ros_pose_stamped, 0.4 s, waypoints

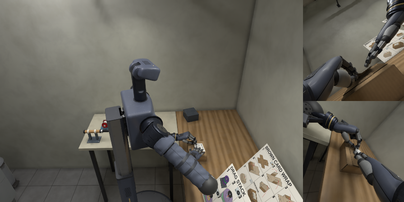R 374 -41 43, 15 15 -98, 69 69 22, 30, tips 55 104 75, 27 144 97, 4 154 102, -18 145 98, -40 123 85. L 442 84 81, 73 -43 -54, -46 27 -84, 0, tips 17 -43 124, 22 -54 125, 7 -50 124, -10 -43 56, -22 -41 51. Base. Camera -97 -982 1192, 18 83 -52, 97 -25 -6
right_pose: {position: {x: 0.3741, y: -0.0411, z: 0.0429}, orientation: {x: 0.378, y: 0.920, z: 0.100, w: 0.042}}
right_gripper: {position: 0.0299}
right_thumb: {thumb_x: 0.0553, thumb_y: 0.1038, thumb_z: 0.0748}
right_index: {index_x: 0.0267, index_y: 0.1436, index_z: 0.0967}
right_middle: {middle_x: 0.0042, middle_y: 0.1537, middle_z: 0.1017}
right_ring: {ring_x: -0.0175, ring_y: 0.1448, ring_z: 0.0976}
right_little: {little_x: -0.0396, little_y: 0.1225, little_z: 0.0854}
left_pose: {position: {x: 0.4424, y: 0.0842, z: 0.0805}, orientation: {x: -0.435, y: 0.762, z: -0.416, w: 0.239}}
left_gripper: {position: 0.0000}
left_thumb: {thumb_x: 0.0165, thumb_y: -0.0426, thumb_z: 0.1236}
left_index: {index_x: 0.0221, index_y: -0.0536, index_z: 0.1248}
left_middle: {middle_x: 0.0065, middle_y: -0.0495, middle_z: 0.1241}
left_ring: {ring_x: -0.0098, ring_y: -0.0428, ring_z: 0.0556}
left_little: {little_x: -0.0218, little_y: -0.0413, little_z: 0.0507}
base: {forward: 0.0000, left: 0.0000, turn_left: 0.000}

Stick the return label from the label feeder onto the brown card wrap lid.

right_pose: {position: {x: 0.3800, y: -0.0264, z: 0.0129}, orientation: {x: 0.376, y: 0.916, z: 0.131, w: 0.054}}
right_gripper: {position: 0.0297}
right_thumb: {thumb_x: 0.0551, thumb_y: 0.1046, thumb_z: 0.0740}
right_index: {index_x: 0.0266, index_y: 0.1437, index_z: 0.0967}
right_ring: {ring_x: -0.0175, ring_y: 0.1449, ring_z: 0.0974}
right_little: {little_x: -0.0399, little_y: 0.1224, little_z: 0.0857}
left_pose: {position: {x: 0.4417, y: 0.0832, z: 0.0803}, orientation: {x: -0.435, y: 0.762, z: -0.416, w: 0.239}}
left_thumb: {thumb_x: 0.0179, thumb_y: -0.0732, thumb_z: 0.1075}
left_index: {index_x: 0.0194, index_y: -0.0355, index_z: 0.1158}
left_middle: {middle_x: 0.0049, middle_y: -0.0342, middle_z: 0.1143}
left_ring: {ring_x: -0.0100, ring_y: -0.0423, ring_z: 0.0562}
left_little: {little_x: -0.0211, little_y: -0.0405, little_z: 0.0513}
base: {forward: -0.0001, left: 0.0000, turn_left: -0.001}
